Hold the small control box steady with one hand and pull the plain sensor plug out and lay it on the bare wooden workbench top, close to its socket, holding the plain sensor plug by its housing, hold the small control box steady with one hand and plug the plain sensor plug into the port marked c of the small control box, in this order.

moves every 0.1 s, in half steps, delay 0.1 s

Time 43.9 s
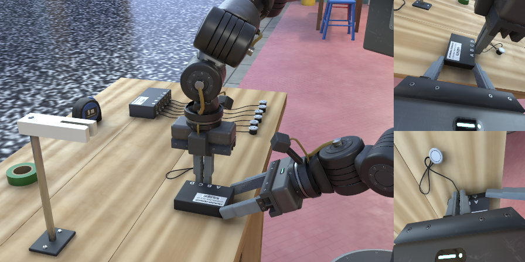C524 R504612433500600500595500470007e537526483 L514611418417548527530500595069e610542361

hold
R500496500
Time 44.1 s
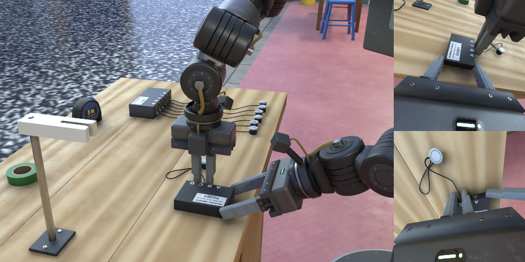C524 R504612433500600500596500470013e537526483 L514611418417548527531500595069e610542361

R502482501
R502468504500500500521
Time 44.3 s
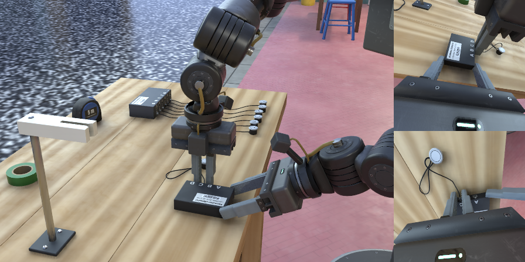C524 R504612433500600500596500470013e537526483 L514611418417548527531500595069e610542361

R505460509
R508464512
